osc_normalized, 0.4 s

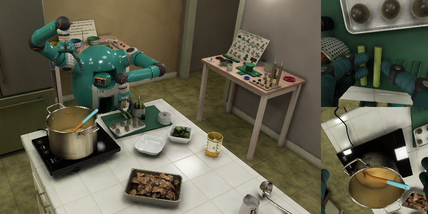R 443 -310 422, 11 -3 -99, 18 98 -1, 126, tips 0 -75 146, 12 74 147, -12 74 147. L 423 36 67, 2 14 -99, 1 -99 -14, 16, tips 0 17 145, 12 -16 146, -12 -16 147. Base. Camera 2062 -615 1115, -76 42 -50, 45 89 6

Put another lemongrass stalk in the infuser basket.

[0.000, 0.000, 0.000, 0.000, 0.000, 0.000, -1.00, 0.000, 0.000, 0.000, 0.000, 0.000, 0.000, 0.000, 0.000, 0.000, 0.001, -0.005, -0.023, 0.025, 0.028, 0.018, 0.74, 0.000, 0.000, 0.000, 0.000, 0.000, 0.000, 0.000, 0.000, 0.000, 0.000, 0.000, 0.000]
